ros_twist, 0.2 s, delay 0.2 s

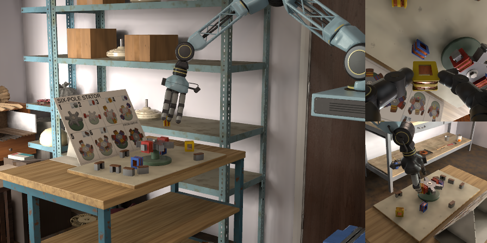R 797 258 1029, 11 24 -96, -70 71 10, 34, tips 0 -30 175, 30 100 174, 0 27 177, -30 95 176. Camera -571 1931 1385, 60 -78 -17, -79 -61 0

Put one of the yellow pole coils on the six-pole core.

twist: {linear: {x: -0.218, y: 0.135, z: -0.004}, angular: {x: -0.01, y: 0.03, z: -0.34}}
gripper: {position: 0.019}
thumb: {thumb_x: 0.000, thumb_y: 0.000, thumb_z: 0.000}
index: {index_x: 0.000, index_y: 0.000, index_z: 0.000}
middle: {middle_x: 0.000, middle_y: 0.000, middle_z: 0.000}
ring: {ring_x: 0.000, ring_y: 0.000, ring_z: 0.000}
